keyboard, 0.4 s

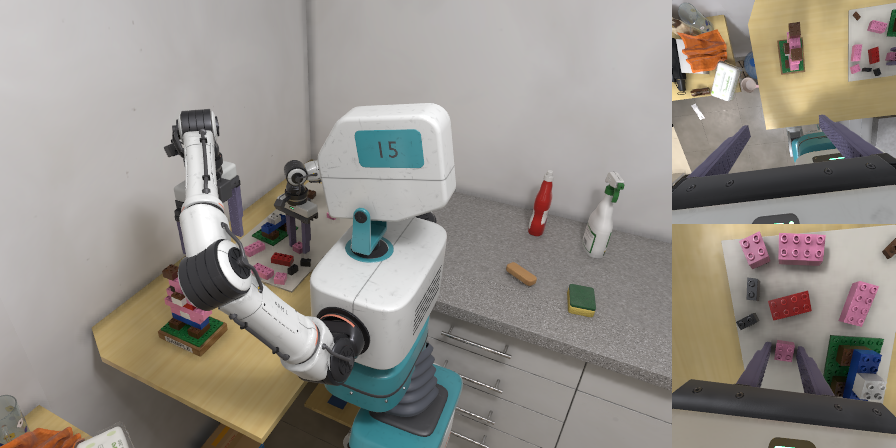R -120 978 1374, 0 100 0, -76 0 65, 47. L -244 625 873, 0 100 0, 46 0 89, 128. Base. Camera 1004, 0 55 84, 100 0 0

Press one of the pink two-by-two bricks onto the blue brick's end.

R> a1 f2 x45
